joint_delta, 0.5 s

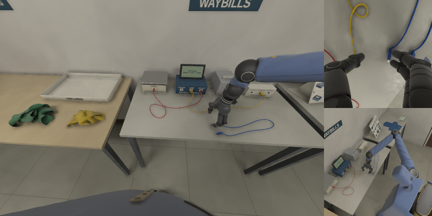R joints 111 44 -121 124 -64 -3 -37, 658 -209 45, 12 5 -99, -91 -40 -13, 72, tips 0 -48 176, 15 47 178, -15 47 178. Torso joints 622. Base. Camera 135 13 637, 66 16 -73, 22 -97 0

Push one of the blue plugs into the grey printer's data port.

R522527484562456541541499t500500500i500500500m500500500 B500500501
